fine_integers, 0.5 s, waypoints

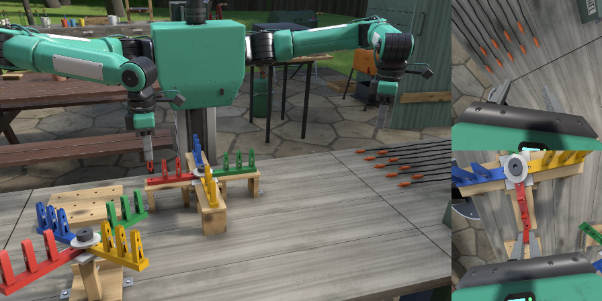R 536 -216 167, 0 0 -100, 100 0 0, 11. L 544 459 194, 0 0 -100, 78 -63 0, 68. Base. Camera 1353 -203 566, -87 21 -44, 24 97 -1
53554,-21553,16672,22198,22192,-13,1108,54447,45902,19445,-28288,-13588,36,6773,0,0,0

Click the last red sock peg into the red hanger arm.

53748,-21600,14672,22193,22193,-14,6,54453,45885,19452,-28293,-13589,37,6773,-13,-23,-2
